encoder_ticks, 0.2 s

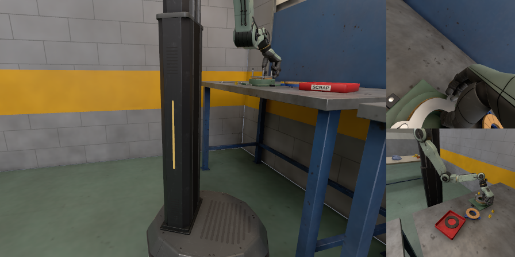R joints -78 24 81 -23 -78 42, 276 610 921, -3 -1 -100, 82 58 -3, 41, tips 19 26 148, 30 85 149, 8 89 150, -13 51 68. Torso joints 746. Base. Camera 151 -890 942, -24 94 -26, 97 25 1
1163,2317,2971,1783,1162,2527,41,19,26,148,30,85,149,8,89,150,-13,51,68,746,0,0,2048

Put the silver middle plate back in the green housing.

1163,2317,2971,1783,1161,2526,57,19,19,148,30,94,150,8,97,150,-13,49,75,746,0,0,2048
